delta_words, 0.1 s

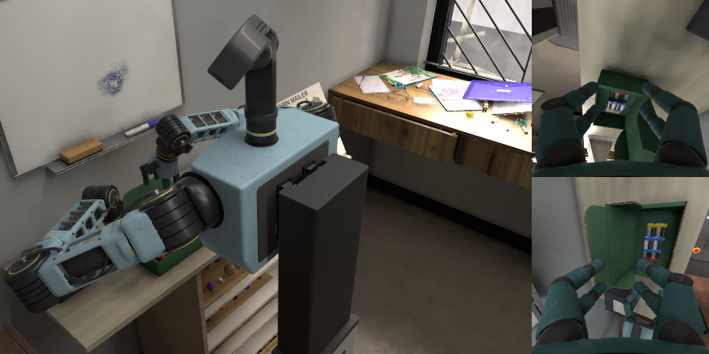R -303 781 1151, -32 91 27, 70 42 -57, 41, tips 19 -28 131, 19 28 131, -19 28 131, -19 -28 131. L -359 905 1030, 18 94 28, -90 4 43, 56, tips 19 36 131, 19 -37 131, -19 -36 131, -19 36 131. Base. Camera 1865, 0 55 84, 100 0 0

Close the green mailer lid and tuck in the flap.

R left 3 up 1 near 3 tipaway 0 close 1t500500500i500500500m500500500r500500500 L left 16 down 6 near 4 tipaway 3 cw 11t500500500i500500500m500500500r500500500 B500500500
